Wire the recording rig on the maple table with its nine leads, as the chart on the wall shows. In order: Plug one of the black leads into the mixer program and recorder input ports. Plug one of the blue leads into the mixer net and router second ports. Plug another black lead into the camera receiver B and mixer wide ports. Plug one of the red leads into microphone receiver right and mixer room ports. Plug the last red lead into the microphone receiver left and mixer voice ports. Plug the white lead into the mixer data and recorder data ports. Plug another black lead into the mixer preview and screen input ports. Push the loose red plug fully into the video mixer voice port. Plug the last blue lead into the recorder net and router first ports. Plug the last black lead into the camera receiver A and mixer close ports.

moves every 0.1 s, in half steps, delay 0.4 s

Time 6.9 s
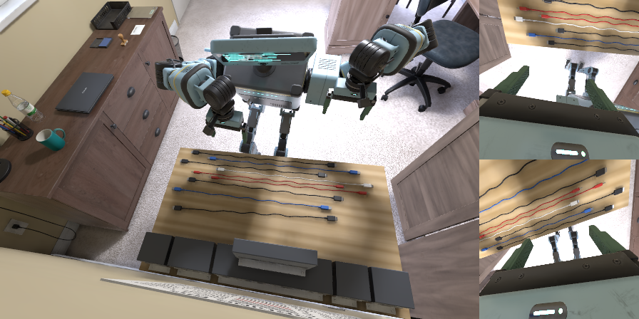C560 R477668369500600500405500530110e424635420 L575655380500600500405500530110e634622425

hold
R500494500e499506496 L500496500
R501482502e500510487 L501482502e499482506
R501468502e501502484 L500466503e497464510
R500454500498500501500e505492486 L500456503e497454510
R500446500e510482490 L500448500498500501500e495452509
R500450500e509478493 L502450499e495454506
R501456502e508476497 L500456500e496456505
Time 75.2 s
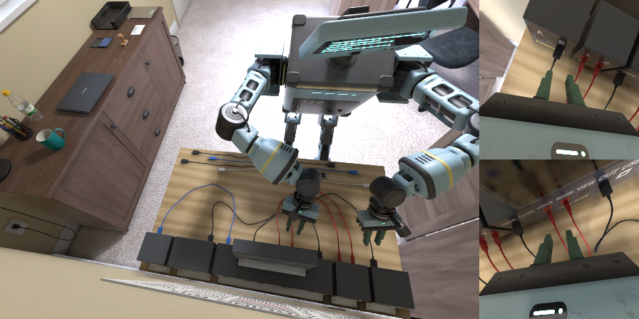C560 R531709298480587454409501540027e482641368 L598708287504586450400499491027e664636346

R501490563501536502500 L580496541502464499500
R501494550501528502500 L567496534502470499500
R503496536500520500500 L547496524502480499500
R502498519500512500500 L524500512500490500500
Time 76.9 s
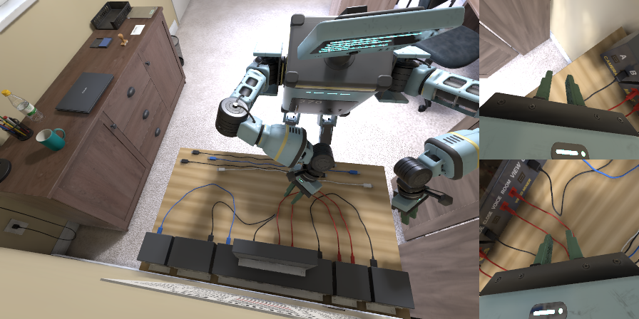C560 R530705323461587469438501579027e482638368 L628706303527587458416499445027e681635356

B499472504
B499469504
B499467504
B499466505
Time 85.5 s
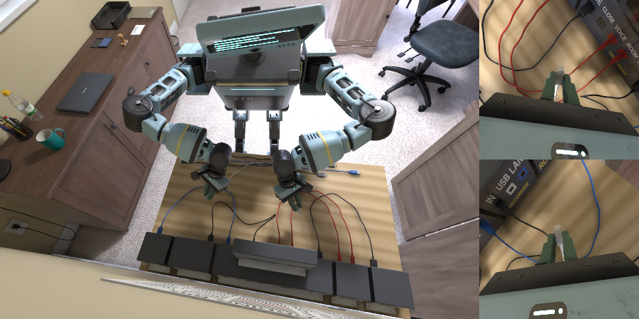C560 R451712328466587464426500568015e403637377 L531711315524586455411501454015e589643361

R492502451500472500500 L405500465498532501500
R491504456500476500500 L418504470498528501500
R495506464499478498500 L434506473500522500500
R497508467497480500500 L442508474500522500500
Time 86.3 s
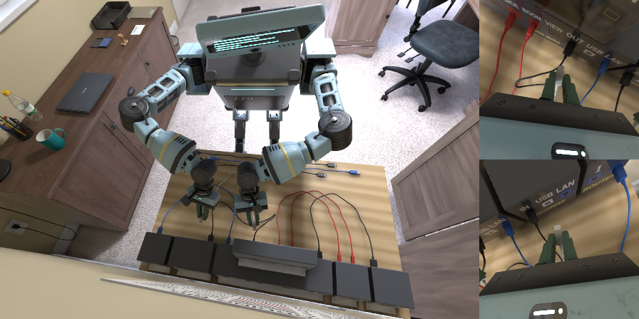C560 R447714309483587453406500535015e399640379 L494712302505586450400501493015e563647357

R498520478500486500500 L480522480500514500500
R500510490 L490512490
R500504497
hold
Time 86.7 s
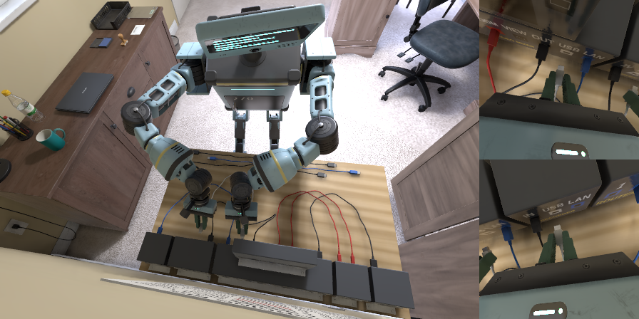C560 R446720300490587451402500519015e399646378 L483719295494586450401501513015e553654357

hold
hold
hold
R491498492499498498500 L506496488501502502500
R486498483 L510494474
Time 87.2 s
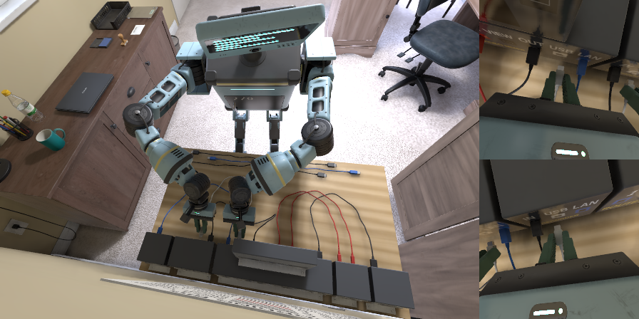C560 R446721299492587451401500516015e399647378 L482720294493586450401501516015e552655357

R489500483 L507498477500500503500
R496500485500498500500 L501500484
R499498486 L499500486
R499498486 L497500487
R498500484 L496500485
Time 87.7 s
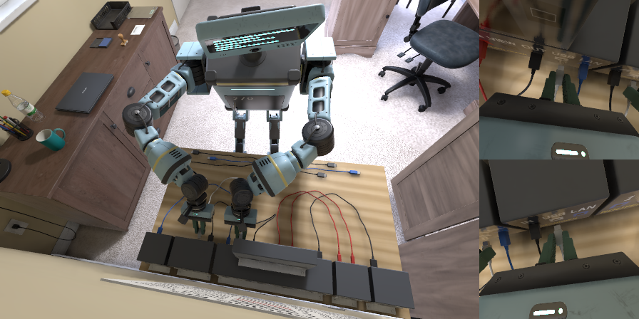C560 R444721296493586450401501515015e399648378 L483719291492586450401500516015e552656357

R495500481 L498500481
R496500478 L497500477
R496500475e512500493 L498502474
R496502475e511498494
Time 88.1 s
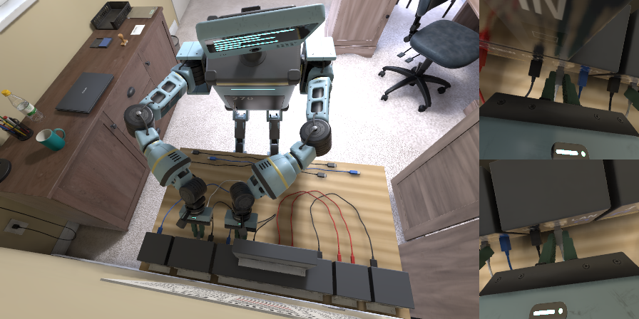C560 R444721294493587451401500514015e400648377 L482719288491586450401500516015e550657358

R498500484
R498500494 L499500493
R500500503 L502500503
R499500506 L501500504
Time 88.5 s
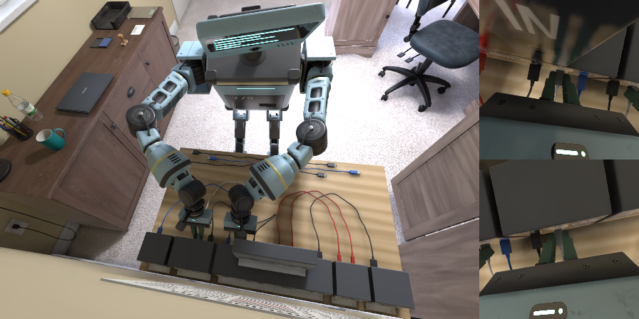C560 R443721292493587452401500514015e402648376 L482719287492587451401500516015e547658358

hold
L502500503
hold
hold
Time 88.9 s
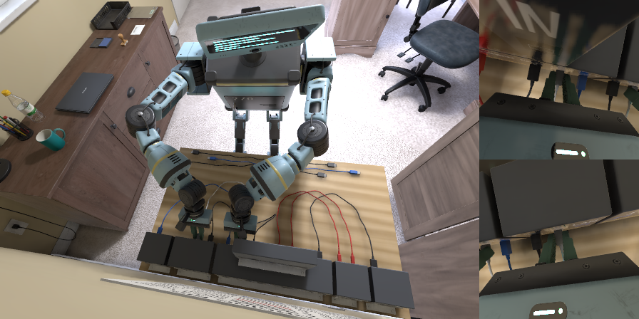C560 R443721292493587451401501514015e401648376 L482719287491586450401499516015e549657358

R501500504502500499516 L502500503502500499516
hold
hold
hold
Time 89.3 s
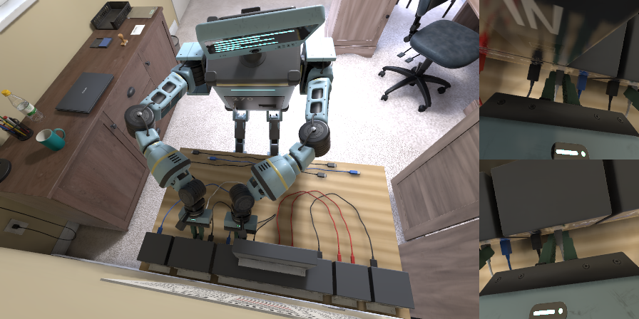C560 R443721292494586450401501514015e401648377 L482719287491586449401499517015e549657358

R498498501 L500498503
R500482510 L501480512
R501464524500504500500 L506462524500498500500
R496456546498514501500 L526456540500488500500
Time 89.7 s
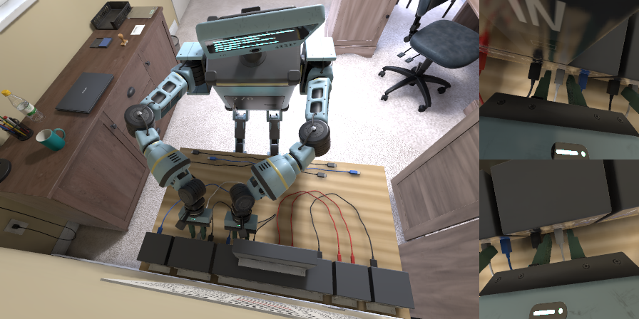C560 R444721293494587450401501514031e400648377 L482719287491586450401500517031e550657358

R488460565501524502500 L549464556500476500500
R481474570501530502500 L561476559500468500500
R478488570500534500500 L566490555500464500500
R477496568500538500500 L567498554502464499500
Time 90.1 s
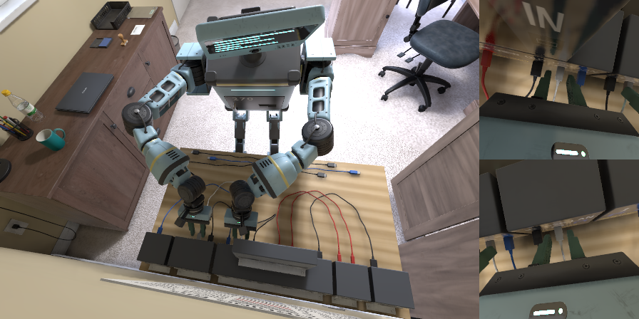C560 R444717296494587450401501515031e399645378 L483715290492586450401500516031e552654357

R478496566503538500500e489482511 L567500554502464499500e541478504
R478498566503536500500 L567500554502462499500
R478498566500536500500 L567500554502462499500
R477502568501538502500 L567504554502462499500
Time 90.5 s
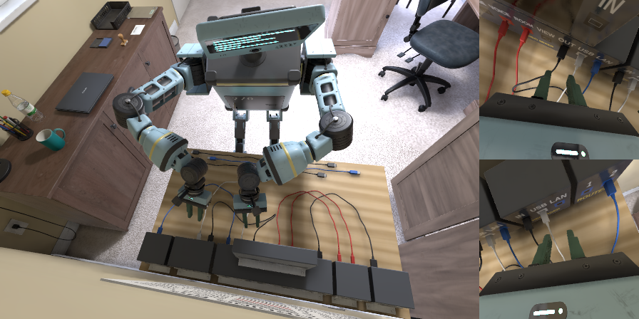C560 R440711312481586453408501539031e392639384 L497710304504586449400499491031e567645357

R479502567501538502500 L567504554500464500500
R479504567503536500500 L569506556500464500500
R479508567502536499500 L567508554502462499500
R479510567500536500500e489502509 L566512555502462499500
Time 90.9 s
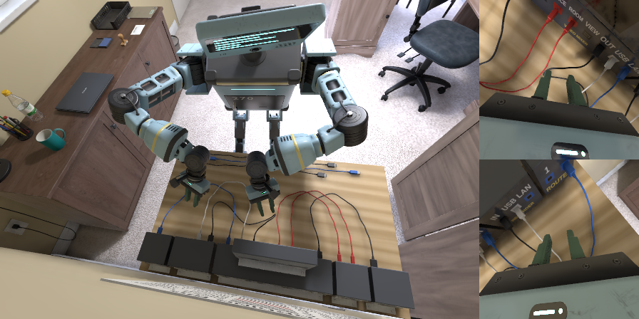C560 R435710327469586460422501563031e389636386 L512709315518586453407500464031e576642358

R479514567501536502500e491500507 L567514557502464499500
R482516568501536502500e492504506 L567516557502464499500e538506513
R482516568501536502500 L566518555500462500500e540504512
R479518567500536500500 L565518554500462500500
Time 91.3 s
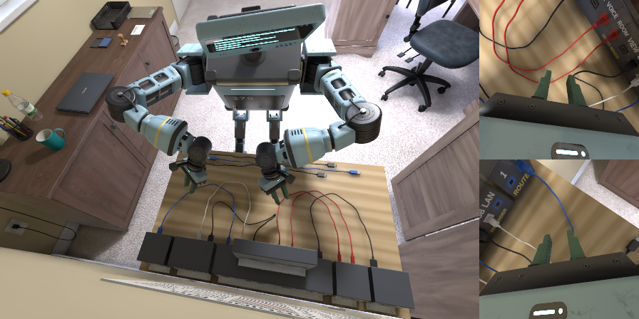C560 R431711340461587470440501580031e387637388 L525710326529586458418499442031e583642360

R479522567502536499500 L564520556503464500500
R482522568503536500500 L565520558502464499500
R483522569501536502500 L564520556500464500500
R483522569500536500500 L564518556500464500500
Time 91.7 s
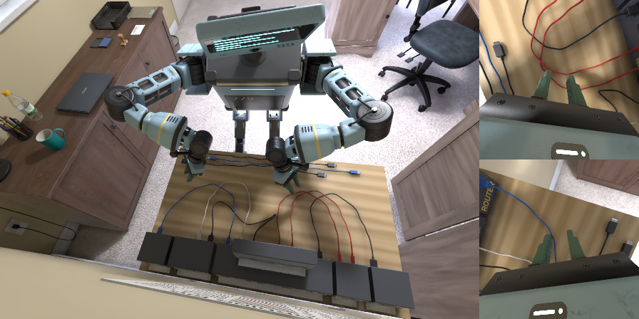C560 R426714355453587482464500593031e384638390 L540714338539586468438499422031e592643362

R482520565500536500500e481516515 L560518555502466499500
R486516554500530500500e487510513 L547516544502472499500
R491512537500520500500 L535512531500480500500
R495506519502510499500 L518506516500490500500
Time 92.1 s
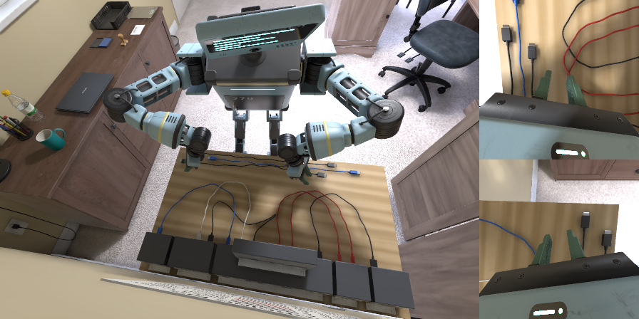C560 R422719373450587498495500600031e379643394 L557719352546587482465499406031e606648368

L506500505
hold
hold
hold
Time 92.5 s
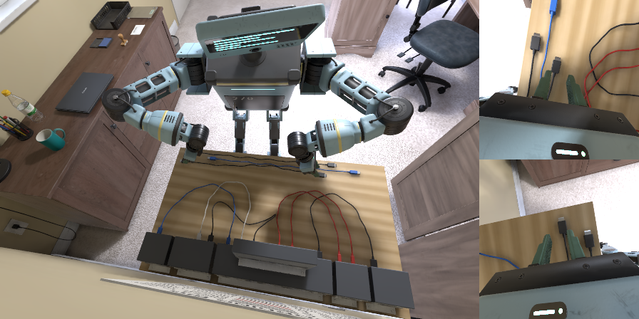C560 R419722382451587507514500599031e377645396 L566721360549587491482500402031e612650371

hold
R502500499
hold
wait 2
R491510502500500500494 L507510499500502500500
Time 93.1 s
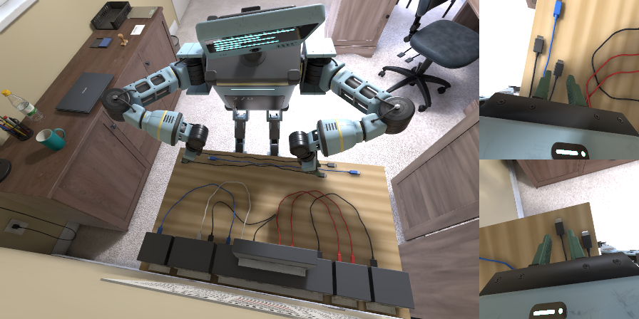C560 R419722383451587508515500599031e376645396 L567721361549587491483500401031e612650372

R484518505498502501500 L514520499500504500500
R479524506 L517528499500506500500
R479528506 L520530500500506500500
R485528504 L514526499e506506505
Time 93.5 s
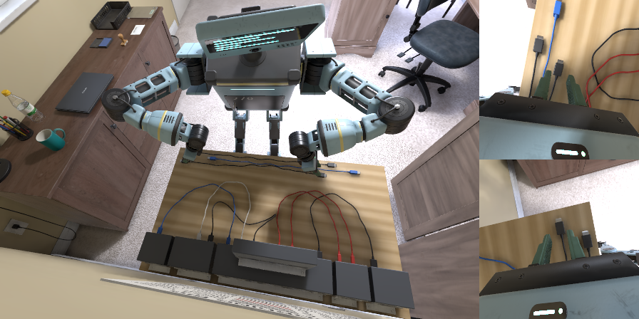C560 R419723383451587508515500599031e377645396 L567722361549587491483500401031e612650372

R491522502 L507522499
R496518501 L504518499
R497514500 L503514500
L502506499
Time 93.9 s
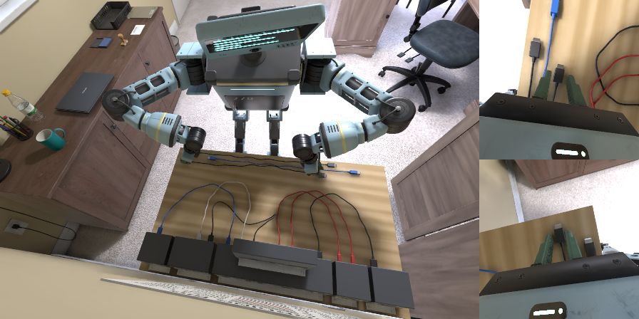C560 R414729384451587508516500599025e374649399 L571728361549587490479500402031e615653374

hold
R500500500
R500500500500500500475 L500500500500500500469
hold
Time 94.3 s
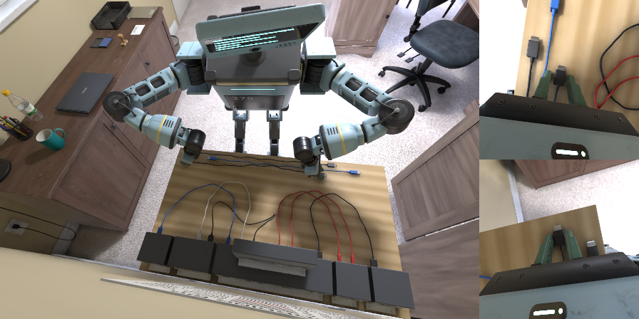C560 R414732384451587508516500599025e374650399 L571731360549587490479500402031e615654374

hold
hold
hold
hold
R504482495500498500500 L495482494500504500500
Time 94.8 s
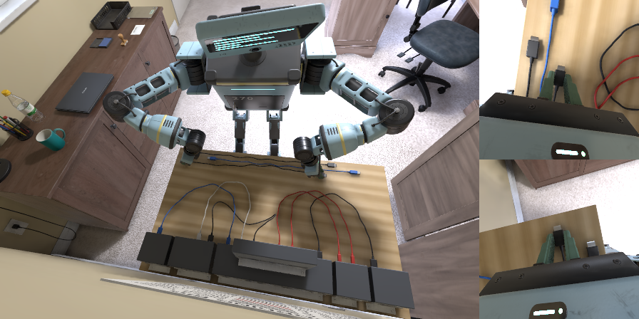C560 R414732384451587508516500599019e374651399 L571731360549587490479500402019e615654374

R509462485500494500500 L489462486500508500500
R514444476500488500500 L480444478500512500500
R521432468501484502500e515456491 L472436471502518499500e494484495
R528432455501480502500e525450480 L464446460502524499500e476464486
R537440443500474500500 L455464449500530500500e460458478
R542448437500470500500 L446476441498534501500
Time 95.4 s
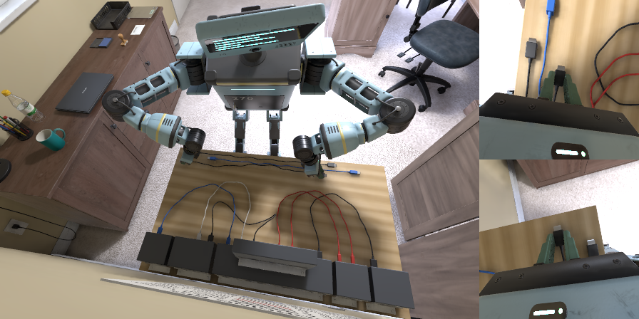C560 R415728383451587506514500599019e374648399 L570727359548587488476500403019e615652374

R545452434500468500500 L442484439498536501500
R546454432500468500500 L442488439500538500500
R546456432500468500500 L439490438500538500500
R547460433500468500500 L439494438498538501500
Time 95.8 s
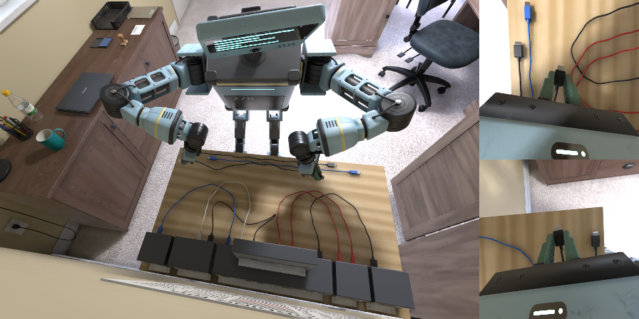C560 R421714373450587499498500600019e379639395 L562716350546586480459500409019e610645371

R548460432499468498500 L441496440498538501500
R548460432499468498500 L441496440500536500500
R547462433500468500500 L439496438500536500500
R548462432500468500500e538480483 L439496438500538503500e466496486
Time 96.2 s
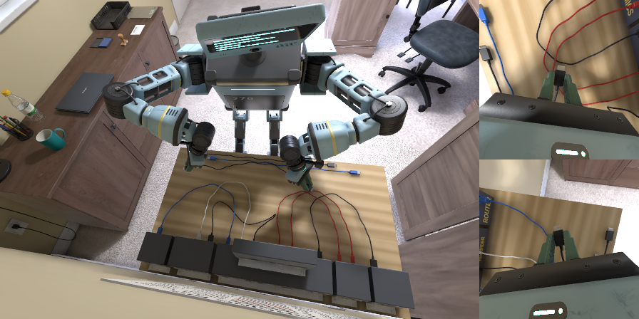C560 R432702356452586486470500596019e389632388 L547712335537586466432500426019e599642365

R548462432499468498500e537480486 L441496440500538503500
R547462433499468498500 L442496441498538501500
R547466433500468500500 L440500443498538501500
R545468434498468501500 L442502441500536500500
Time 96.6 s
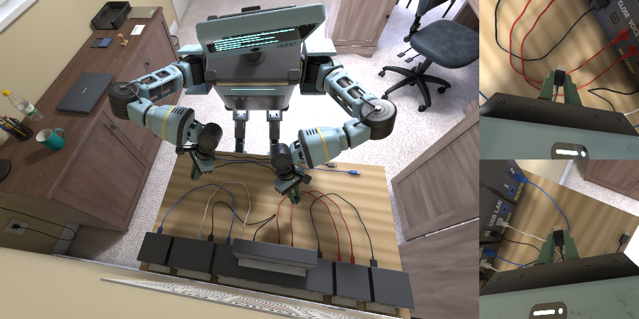C560 R443694341457587475448499585019e398628383 L534712322526587457414500448019e590642362

R544474436497468500500 L446504443500536500500
R539482439499470498500 L450508445500534503500
R534492443500472500500 L455514449500532503500
R527510446500472500500 L462526454500532500500
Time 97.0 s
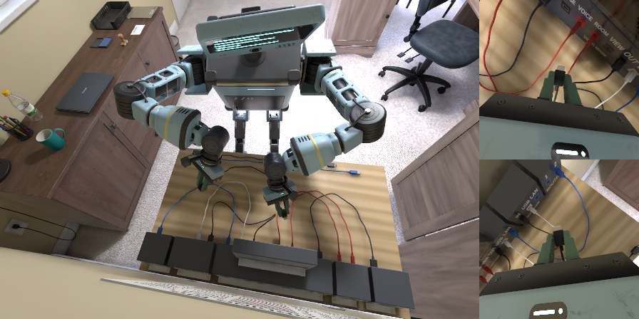C560 R453685326465587465429499570019e406626380 L520711309512587451403500475019e583644359

R519528452499474498500 L471536456500528500500
R511532461499480498500 L480536468500522500500
R508524474500486500500 L487526477498516501500
R504514489 L494514489498508501500
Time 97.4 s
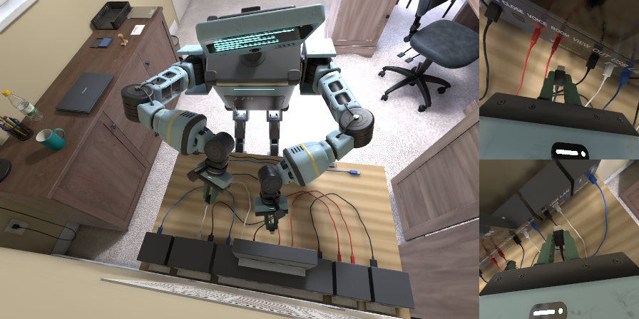C560 R461682313473587458415499552019e411628377 L509713297499587450400499501019e576648357

R500504497
hold
hold
L502500499
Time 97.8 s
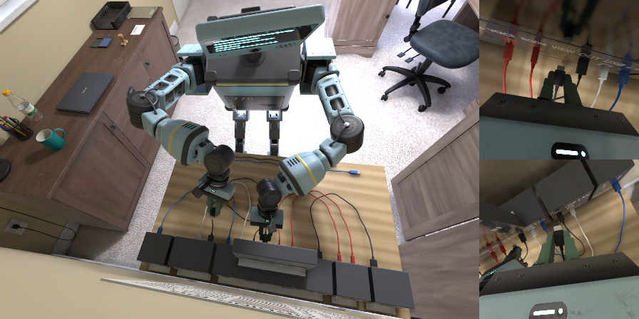C560 R464688306480587455409500541019e412632375 L505719290492586450401499515019e573653357

hold
L502498493
L506498482
L506498478
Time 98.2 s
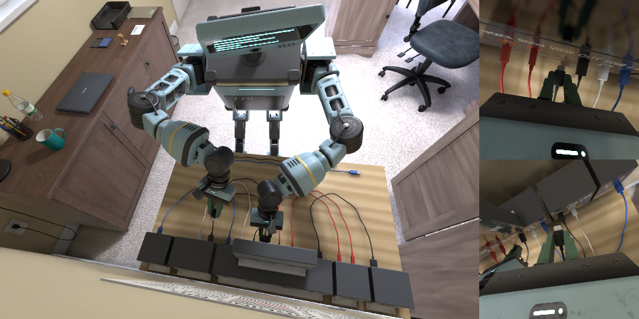C560 R464689305480587455408500540019e412632375 L505720290491586450401499516019e573653357

L502500483
L499500486
L499500486
L497500487
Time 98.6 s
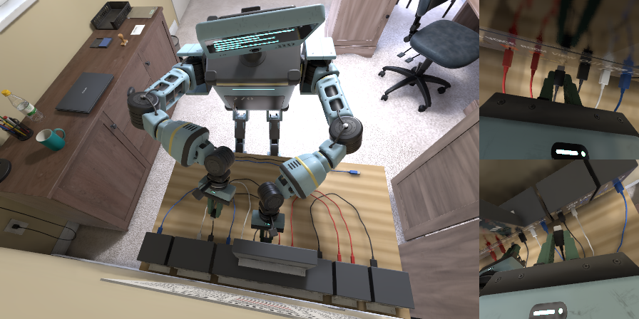C560 R464688305480587455409500540019e412632375 L506720287491586450401499516019e573653357

L498500484500500500500
L497500480
L497500477
L498500478
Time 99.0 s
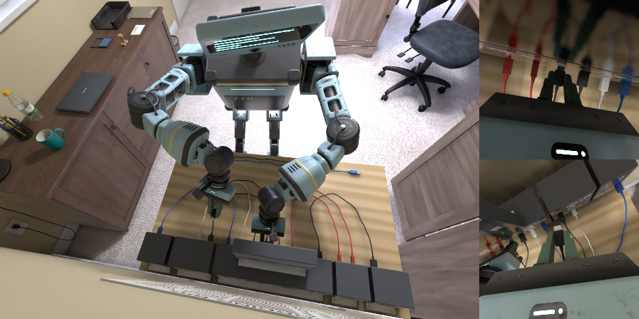C560 R464688305480587455409500540019e412632375 L506720284491587451401499516019e570654357

L499500483
L500500490
L502500499
L502500506
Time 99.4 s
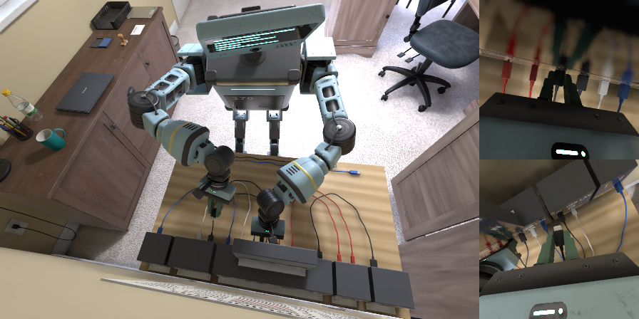C560 R464688306480587455409500540019e412632375 L505720283492587452401500516019e568655356

hold
hold
hold
L501500504503500500510
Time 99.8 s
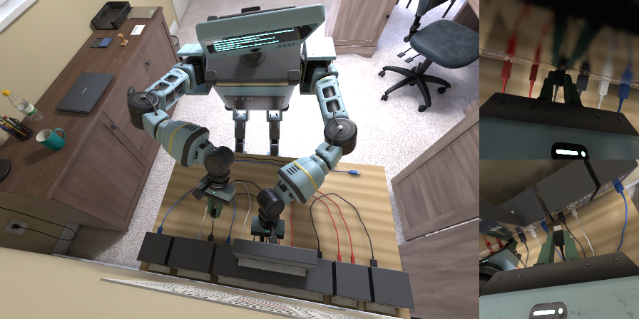C560 R463689305480587455409500540019e412632375 L505720283491586450401499516019e569655356

L502500506503500500509
hold
hold
R503500498 L501492504
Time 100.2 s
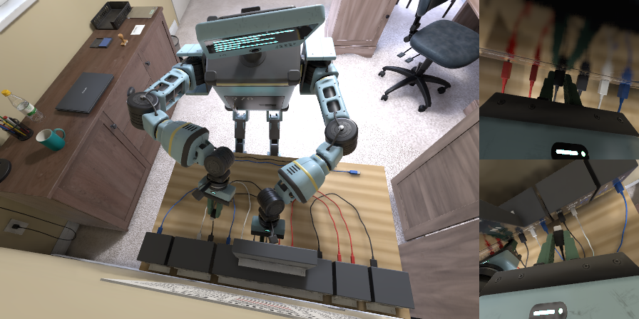C560 R463689305480587455409500540019e412632375 L505720283491586451401499516019e570655356

R508500497500498500500 L501476512
R524500494500494500500 L516460523499496498500
R543500490499488498500 L538454536500490500500
R564500481499484498500e546500487 L565464541500482500500e565458515
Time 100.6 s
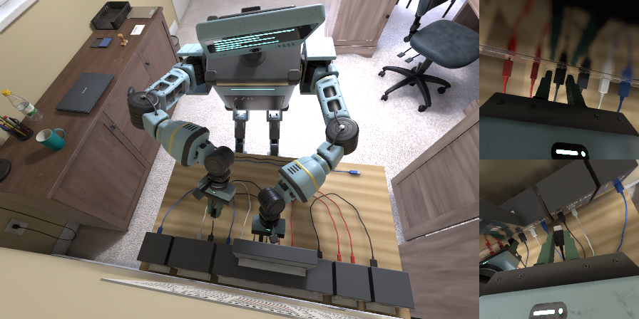C560 R464689305480587455409500540019e413632375 L506719284491587451401499516028e570654357

R580498476498480501500 L589480540500472500500
R586500474498478501500 L603494539500468500500
R585504472500478500500 L608500538500466500500
R569510472499482498500 L599498532502468499500
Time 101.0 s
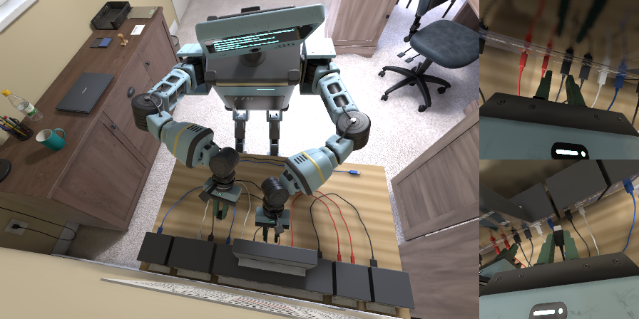C560 R473689302484587453406501533019e419632373 L514710291495586450400499509028e581647358

R545522473499488498500 L581498529502474499500
R519530475 L560500522500480500500
R504530479500498500500 L542500515500486500500
R499522486 L526500508502492499500
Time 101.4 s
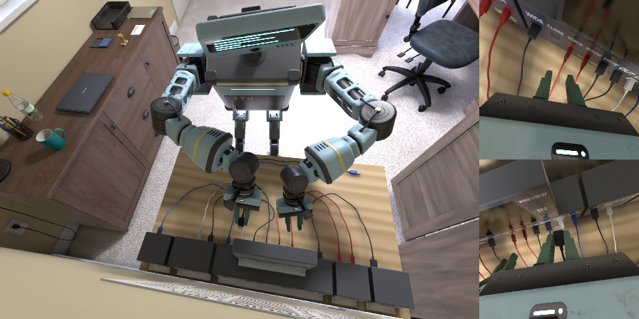C560 R489689297490587451402500519019e430634370 L534709298506586450401499487028e594644362

hold
L503500500
hold
hold
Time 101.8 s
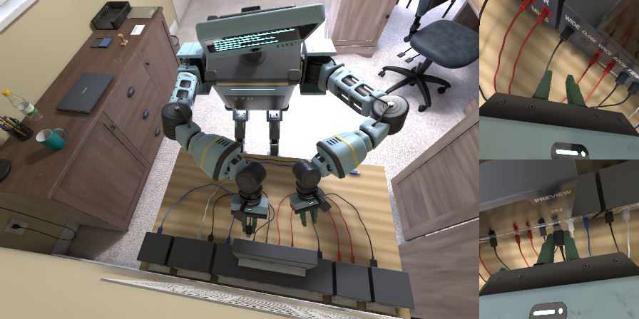C560 R493695292493587451401500515019e437640369 L546709302512586451403499474028e603643367

hold
R491500489
R484500479
R487502480
R495502484
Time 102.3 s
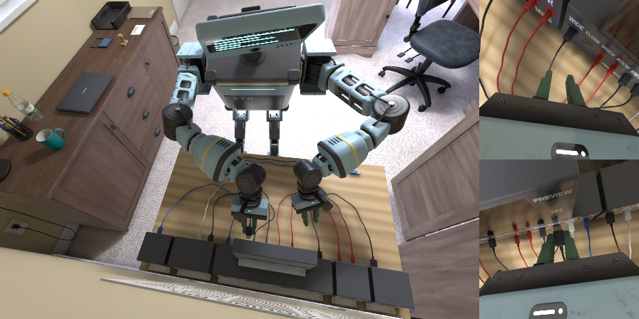C560 R493696292493587451401500515019e438640368 L547709302513587452404500473028e604643367

R499500486
R499498486
R498500484
R498500481497500500500
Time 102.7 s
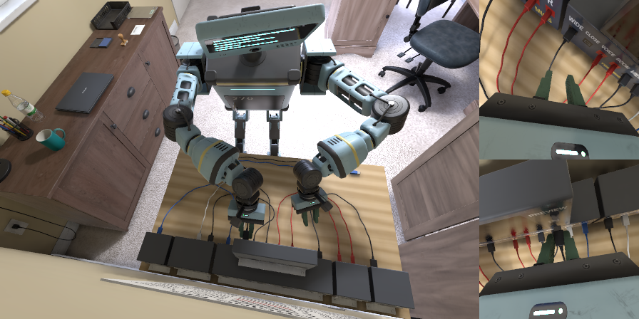C560 R490696288493587451401500515019e439642368 L547709302513587452404500473028e604643367

R497500477
R496500475
R497500480
hold
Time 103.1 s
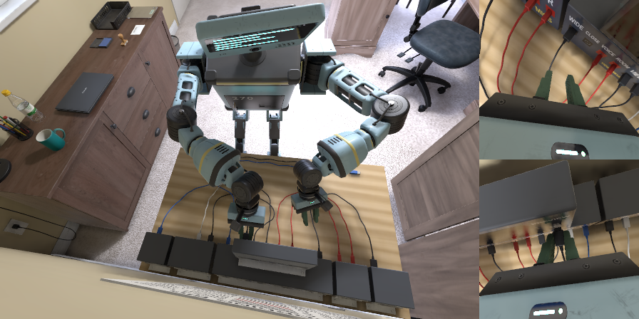C560 R490696286493587452401500515019e441643368 L547709303513587452404500473028e604643367

R499500493
R500500503
R501500504
hold
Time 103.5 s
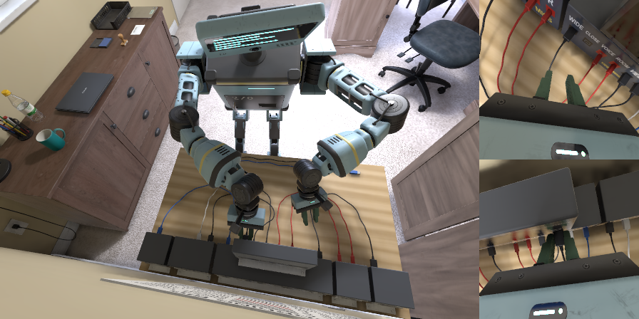C560 R490696285493588452401500515019e442644368 L547709303513587452404500473028e604643367

hold
R501498504500500500510
hold
R500498503
